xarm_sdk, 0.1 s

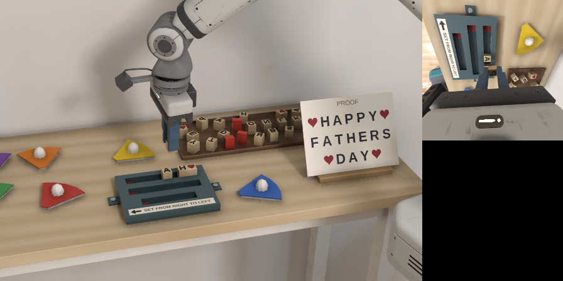R 538 414 92, 11 -3 -99, 99 -11 11, 19. Base. Camera -492 886 743, 76 -41 -50, -47 -88 1
arm.set_servo_cartesian([537.7, 413.9, 91.5, 173.6, 0.9, 83.4])
arm.set_gripper_position(144)
base.move(0.0, 0.0, 0.0)

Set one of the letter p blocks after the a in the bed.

arm.set_servo_cartesian([537.1, 444.0, 71.1, 172.7, 0.1, 77.7])
arm.set_gripper_position(0)
base.move(-0.2, 0.0, 0.0)
